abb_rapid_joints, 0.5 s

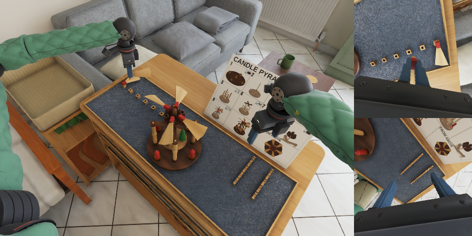R joints 127 39 -115 108 -64 82 4, 716 -143 988, 0 0 -100, 84 -55 0, 80. L joints 113 69 -104 105 101 -97 0, 705 477 912, -6 0 -100, 58 81 -3, 11. Torso joints 450. Camera 245 -160 1566, 48 38 -79, 63 -77 2
T_ROB_R: MoveAbsJ [126.9,39.4,-114.9,107.7,-63.8,82.0,3.7], vmax, fine, tool0;
T_ROB_R: g_MoveTo 79.9;
T_ROB_L: MoveAbsJ [112.7,69.1,-104.0,105.4,101.1,-97.3,0.3], vmax, fine, tool0;
T_ROB_L: g_MoveTo 10.7;
Set_torso [450.3];

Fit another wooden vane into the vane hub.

T_ROB_R: MoveAbsJ [126.9,39.4,-114.9,107.7,-63.9,81.9,3.7], vmax, fine, tool0;
T_ROB_L: MoveAbsJ [116.0,66.2,-99.3,108.9,105.9,-102.0,-38.9], vmax, fine, tool0;
T_ROB_L: g_MoveTo 0.0;
Set_torso [451.2];
